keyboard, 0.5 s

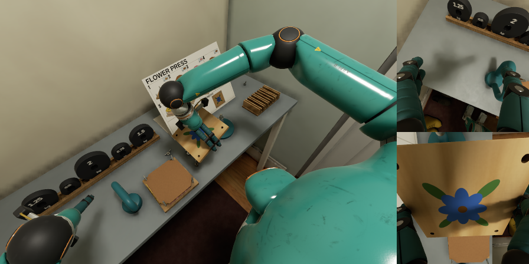R -32 526 420, 24 95 20, 66 -1 -75, 126, tips 0 -89 136, 12 88 137, -12 87 138. L -367 482 106, -51 82 27, 48 1 88, 126, tips 0 75 145, 12 -74 147, -12 -74 147. Base. Camera 1483, -5 78 63, 100 7 0

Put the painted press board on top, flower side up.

R> a70 f33 s67 k9 j10 x1 thumb 0 -1 0
